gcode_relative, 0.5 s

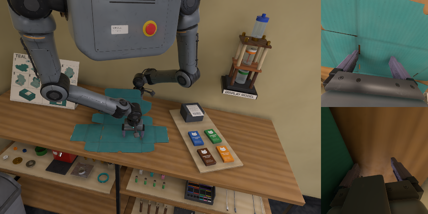R 331 -221 34, -1 0 -100, 92 -39 0, 93. L 131 -109 18, 23 -10 -97, 39 92 0, 89. Base. Camera -684 240 836, 70 -43 -57, -46 -88 10

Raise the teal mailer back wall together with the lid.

T1 G91 G1 X-40.0 Y16.6 Z39.2 A0.0 B0.0 C0.0 S94.0
T2 G91 G1 X0.0 Y0.0 Z0.0 A0.0 B0.0 C0.0 S89.6
